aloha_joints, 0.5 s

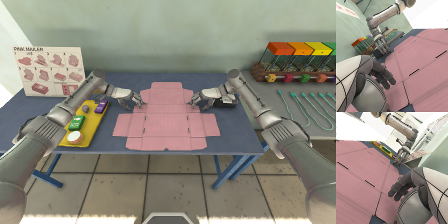R joints 46 31 -23 61 98 -79 -75, 710 -181 30, 1 34 -94, 3 94 34, 53, tips 13 16 134, 25 86 135, 7 86 135, -11 87 131. L joints 48 36 -30 60 105 -77 -77, 709 199 31, 1 -34 -94, -3 94 -34, 54, tips 13 -16 134, 25 -86 135, 6 -85 135, -11 -87 131. Torso joints 733. Base. Head 0 48. Camera 136 0 630, 67 0 -75, 0 -100 0
[0.830, 0.621, -0.519, 1.051, 1.836, -1.337, -1.337, 0.52, 0.013, -0.016, 0.134, 0.025, -0.086, 0.135, 0.006, -0.085, 0.135, -0.011, -0.087, 0.131, 0.804, 0.548, -0.409, 1.066, 1.712, -1.384, -1.306, 0.51, 0.013, 0.016, 0.134, 0.025, 0.086, 0.135, 0.007, 0.086, 0.135, -0.011, 0.087, 0.131, 0.733, 0.000, 0.000, 0.000, 0.000, 0.837]

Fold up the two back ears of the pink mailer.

[0.831, 0.616, -0.518, 1.040, 1.833, -1.338, -1.344, 0.51, 0.013, -0.016, 0.134, 0.025, -0.086, 0.135, 0.006, -0.085, 0.135, -0.011, -0.086, 0.131, 0.805, 0.544, -0.408, 1.058, 1.710, -1.384, -1.313, 0.52, 0.013, 0.016, 0.134, 0.025, 0.086, 0.135, 0.007, 0.086, 0.135, -0.011, 0.087, 0.131, 0.733, 0.000, 0.000, 0.000, 0.003, 0.836]
